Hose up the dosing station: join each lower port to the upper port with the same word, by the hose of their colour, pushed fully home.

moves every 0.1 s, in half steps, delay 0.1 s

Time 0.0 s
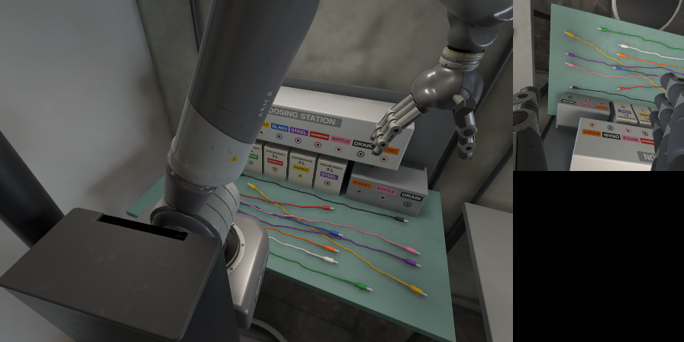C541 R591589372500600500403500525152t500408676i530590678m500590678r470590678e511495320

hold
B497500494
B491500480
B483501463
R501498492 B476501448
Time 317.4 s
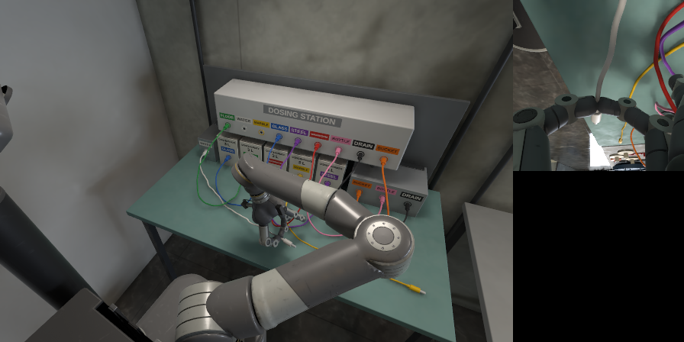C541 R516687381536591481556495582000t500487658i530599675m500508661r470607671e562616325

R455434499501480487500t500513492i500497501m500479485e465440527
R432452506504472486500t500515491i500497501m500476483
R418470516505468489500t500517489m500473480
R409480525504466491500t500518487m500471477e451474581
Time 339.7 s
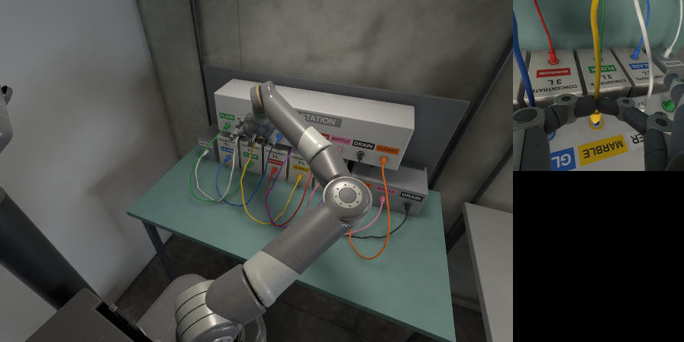C541 R496649470487587548409471529000t500486659i530594677m500506662r470594677e549615353

R500504515
R498502514
R496500514t500512492i500501500m500481487
R499498513t500514491m500478484
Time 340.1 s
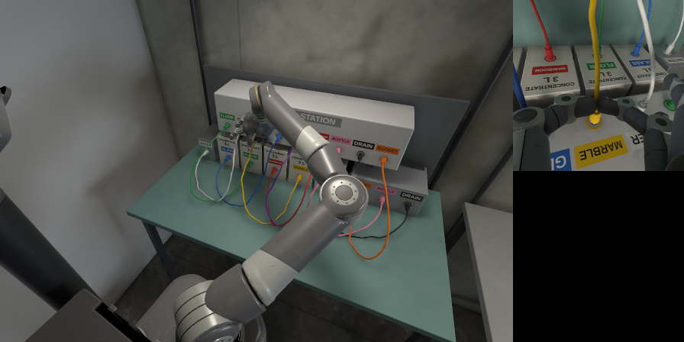C541 R495650473488586549409471530000t500486659i530594676m500506662r470595677e548615355

R503498508t500516489m500475481
Rt500518488m500472479
Rt500520486m500470475
Rt500522485m500467473
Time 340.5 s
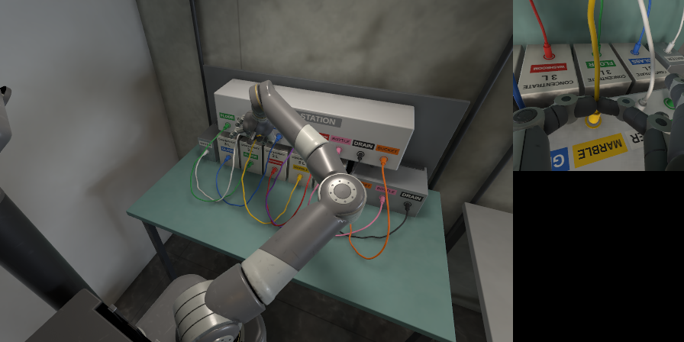C541 R495649474488586549409471530000t500486659i530595676m500506661r470595677e548615355

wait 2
R504502510
R510502517
R515502521t500521485e496512514
R518502525e495508513
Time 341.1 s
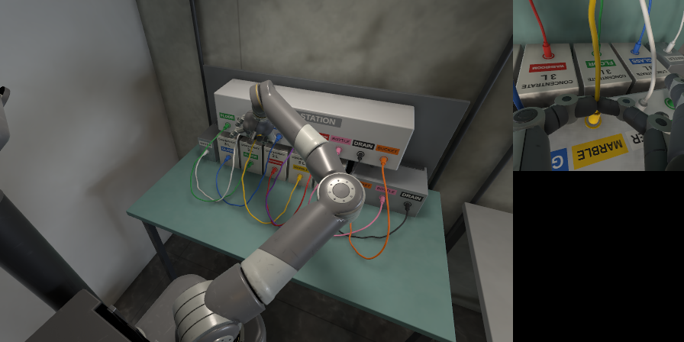C541 R496650475488586549409471530000t500487659i530595676m500507661r470595677e547615356

R517506527e493504512
R519504527t500520486m500469475
R521504528t500518488i500501499m500471478r500501499
Rt500516490i500503498m500474482r500503498
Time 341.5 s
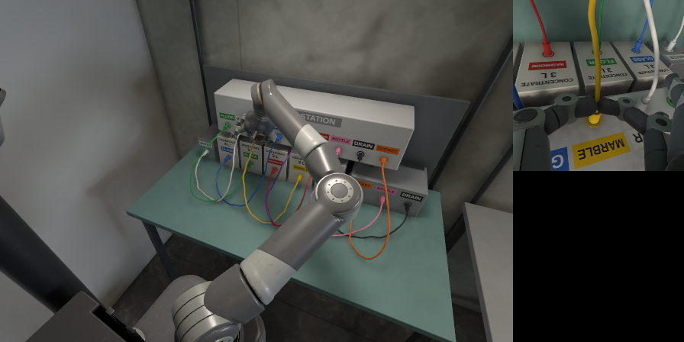C541 R496650476488587549409470530000t500487658i530595676m500507661r470595676e547616357

R519504527t500513492i500505497m500477485r500505497
Rt500511493i500507496m500480488r500507496
Ri500508496r500508496
R514504519t500509495i500507496m500483491r500507496
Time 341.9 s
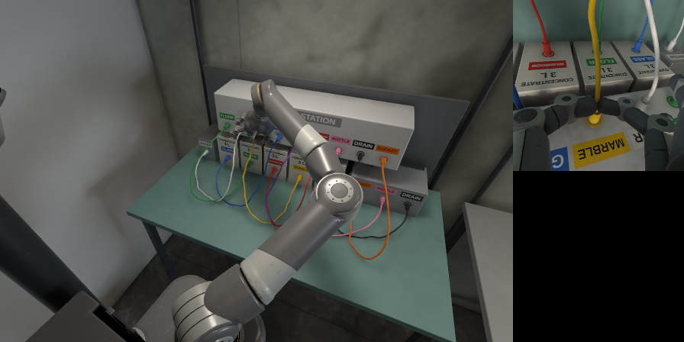C541 R496650476488586549409471530000t500486658i530602673m500507661r470602673e547616357

R509502510t500507497i500507496m500487494r500507496
R504502502t500505498i500507496m500491496r500507496
R500502496i500508495m500492496r500508495
R499502497i500507496r500507496
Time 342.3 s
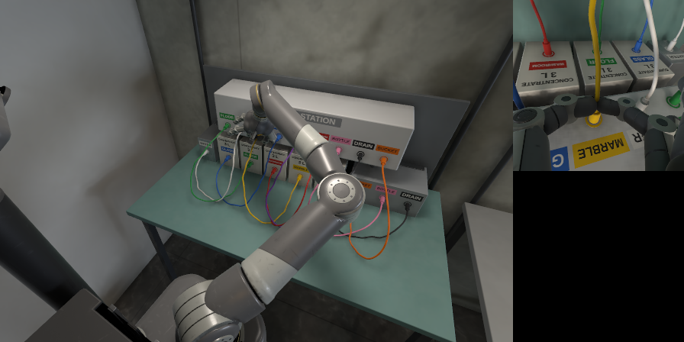C541 R496650475489586550409471530000t500486659i530610668m500507661r470610668e548615356

R500502500i500505497m500491495r500505497
Rt500506497m500490495
Rm500489494
Rm500490495
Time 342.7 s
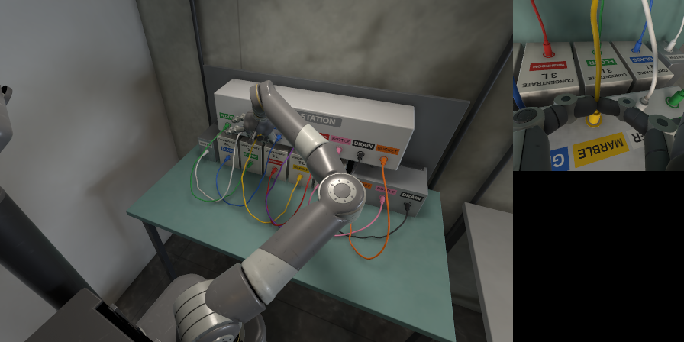C541 R496650475488586549409471530000t500486659i530615665m500507661r470616665e547615355

R501502503t500494506i500502498m500504505r500502498
R502502505t500468516i500506495m500532514r500506495
Rt500450516i500509493m500559516r500509493
R501500503t500449511m500554511
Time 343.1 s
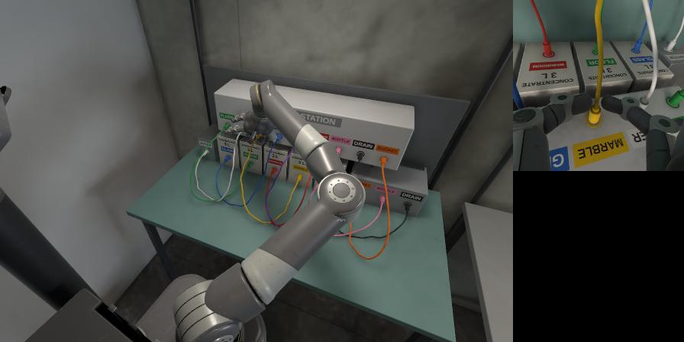C541 R496650475488586549409471530027t500472669i530619662m500523671r470619662e547615356

R499478497t500465503m500537503r500504496e497496503
R500458494t500474499
R504446491499500497500t500481496
R504442486497500492500t500486496
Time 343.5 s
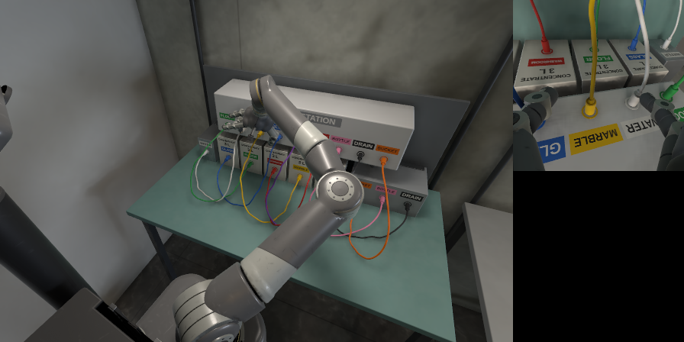C541 R496643474488586549409471529119t500428676i530624657m500570678r470624657e545612356

R511442474496502490500t500489497
R525442456496502488500e492448468
R537442437495504487500t500501501e502454453
R542440426495504487500t500507502
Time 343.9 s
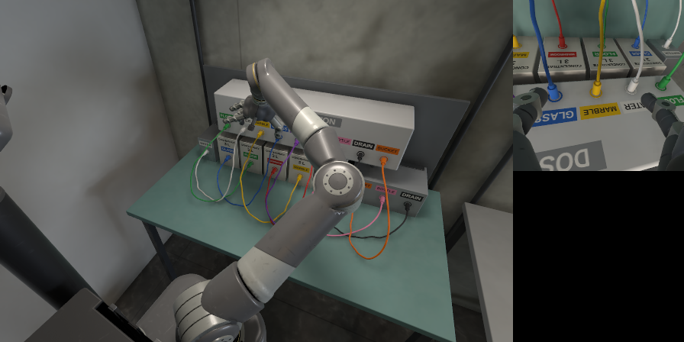C541 R501630465497589546408480532129t500419674i530624657m500570678r470624657e544601349

R546442422494504489500t500508502
R549446419494504489500t500506501e503456430
R549450419494504489500e503462430
R549452419493504491500e500464426
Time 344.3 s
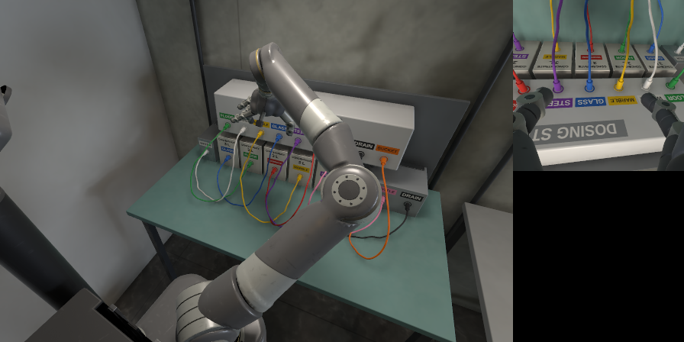C541 R511618447505590543407489535121t500426676i530624657m500570678r470624657e545591333

R550452417493504491500e498466426
R552454418493504491500
R548458420495504491500
R543462427494504493500
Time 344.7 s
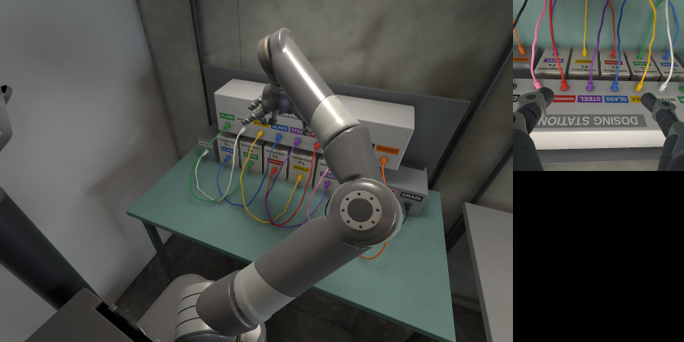C541 R522609429512591540408496538120t500427676i530624657m500570678r470624657e544585316

R535470443493504495500e491482455
R524478462495502496500
R511490483
R502496494
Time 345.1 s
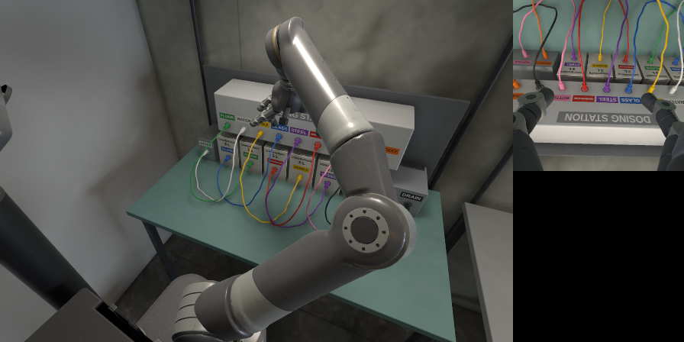C541 R528604420515591538408499539120t500427676i530624657m500570678r470624657e543583309

hold
hold
hold
hold
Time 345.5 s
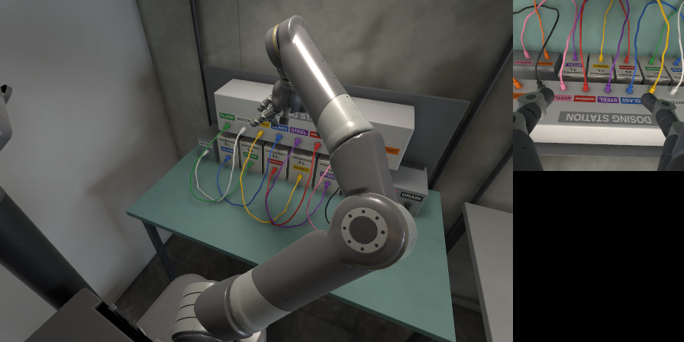C541 R527604420516592537408500540120t500427676i530624657m500570678r470624657e543582309

hold
hold
hold
hold
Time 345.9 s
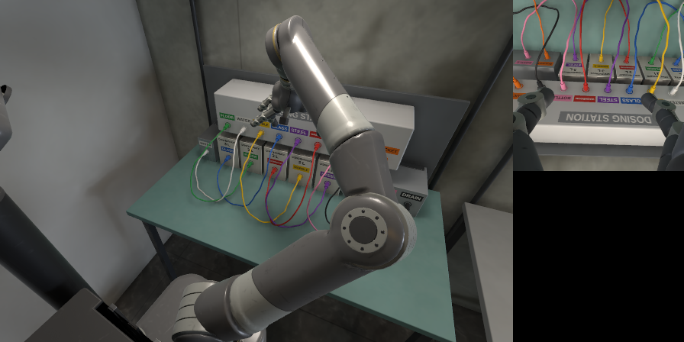C541 R527604420516592537408500540120t500427676i530624657m500570678r470624657e543582309

hold
hold
hold
hold
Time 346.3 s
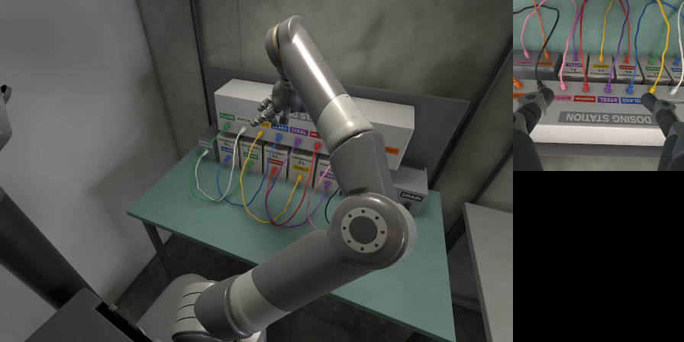C541 R527604420516592537408500540120t500427676i530624657m500570678r470624657e543582309

done
